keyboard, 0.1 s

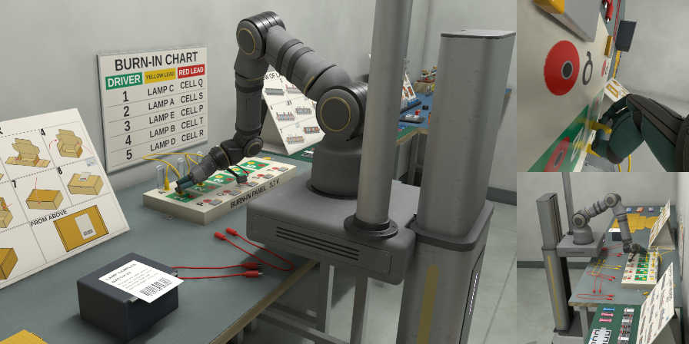R -194 451 1187, -79 58 20, -32 -10 -94, 2, tips 13 28 90, 16 48 92, 6 38 53. Base. Camera 499, 1 32 95, 100 -2 0

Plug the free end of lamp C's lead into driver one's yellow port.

> z3 thumb 0 -1 -1
